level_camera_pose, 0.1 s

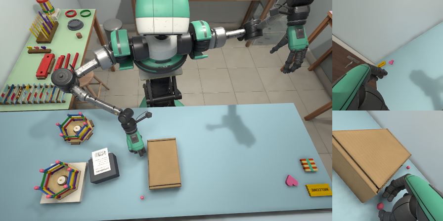R -122 876 255, 0 100 1, 36 1 -93, 24, tips 15 27 125, 23 66 125, 6 66 125, -10 40 66, -21 39 59. L 492 512 530, 0 100 -1, -20 1 98, 96, tips 15 12 123, 21 -106 124, 4 -106 125, -13 -107 122, -28 -104 102. Base. Camera 912, 1 88 48, 100 -1 0
R470719314500600501536501407024t500500500i500500500m500500500r500500500l500500500 L623628383500600499480501598096t500500500i500500500m500500500r500500500l500500500 B500500500

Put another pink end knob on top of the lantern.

R470722314500600501536501407024
